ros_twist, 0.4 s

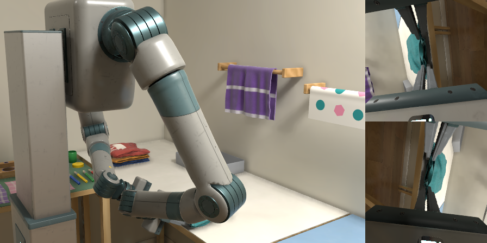R 340 -49 22, 86 14 -50, 50 0 87, 6. L 337 60 22, 86 -14 -50, -50 0 -86, 6. Base. Camera -386 -1113 631, 54 82 -20, 83 -55 1

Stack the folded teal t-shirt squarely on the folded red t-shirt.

right_twist: {linear: {x: 0.017, y: 0.000, z: 0.053}, angular: {x: 0.01, y: 0.14, z: 0.01}}
right_gripper: {position: 0.004}
left_twist: {linear: {x: 0.018, y: 0.002, z: 0.053}, angular: {x: 0.00, y: 0.13, z: 0.02}}
left_gripper: {position: 0.004}
cmd_vel: {linear: {x: 0.000, y: 0.000}, angular: {z: 0.000}}
